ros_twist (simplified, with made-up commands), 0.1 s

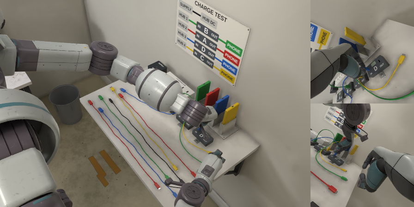R 605 -368 900, 55 15 -82, 79 20 57, 10, tips 24 37 133, 26 80 135, 9 55 92. L 728 -158 871, 1 38 -93, -100 0 -1, 0, tips 24 -51 152, 29 -72 153, 9 -54 93. Base. Camera 73 -696 1882, 41 55 -73, 80 -60 0

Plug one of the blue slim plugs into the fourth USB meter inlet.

right_twist: {linear: {x: 0.000, y: 0.000, z: 0.000}, angular: {x: 0.00, y: 0.00, z: 0.00}}
right_gripper: {position: 0.010}
right_thumb: {thumb_x: 0.000, thumb_y: 0.000, thumb_z: 0.000}
right_index: {index_x: 0.000, index_y: 0.000, index_z: 0.000}
right_middle: {middle_x: 0.000, middle_y: 0.000, middle_z: 0.000}
left_twist: {linear: {x: -0.001, y: -0.001, z: -0.023}, angular: {x: -0.04, y: -0.01, z: 0.14}}
left_gripper: {position: 0.000}
left_thumb: {thumb_x: 0.000, thumb_y: 0.000, thumb_z: 0.000}
left_index: {index_x: 0.000, index_y: 0.000, index_z: 0.000}
left_middle: {middle_x: 0.000, middle_y: 0.000, middle_z: 0.000}
cmd_vel: {linear: {x: 0.000, y: 0.000}, angular: {z: 0.00}}
